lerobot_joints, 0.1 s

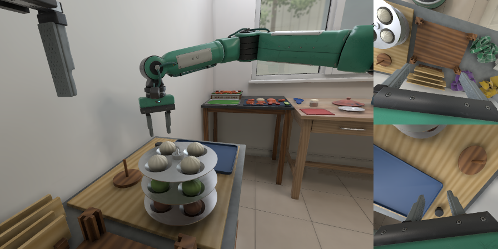R joints 101 32 -109 77 -77 80 -83, 702 -217 960, -1 0 -100, 82 57 -1, 49. L joints 113 36 -97 85 -72 99 -131, 638 205 1152, 0 0 -100, 0 100 0, 110. Torso joints 612. Base. Camera 449 302 1164, 27 -91 -31, -96 -27 -5
{"right_j1.pos": 101.1, "right_j2.pos": 32.1, "right_j3.pos": -108.8, "right_j4.pos": 76.6, "right_j5.pos": -77.3, "right_j6.pos": 80.0, "right_j7.pos": -83.2, "right_grip.pos": 45, "left_j1.pos": 113.0, "left_j2.pos": 35.9, "left_j3.pos": -96.6, "left_j4.pos": 84.8, "left_j5.pos": -72.2, "left_j6.pos": 98.6, "left_j7.pos": -130.8, "left_grip.pos": 100, "t1.pos": 611.8, "forward.pos": 0.0, "left.pos": 0.0, "turn_left.pos": 0.0}

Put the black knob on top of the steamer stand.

{"right_j1.pos": 98.7, "right_j2.pos": 33.1, "right_j3.pos": -108.5, "right_j4.pos": 70.4, "right_j5.pos": -78.3, "right_j6.pos": 79.6, "right_j7.pos": -94.3, "right_grip.pos": 45, "left_j1.pos": 113.0, "left_j2.pos": 35.9, "left_j3.pos": -96.6, "left_j4.pos": 84.8, "left_j5.pos": -72.2, "left_j6.pos": 98.6, "left_j7.pos": -130.8, "left_grip.pos": 100, "t1.pos": 611.7, "forward.pos": 0.1, "left.pos": 0.1, "turn_left.pos": 0.0}
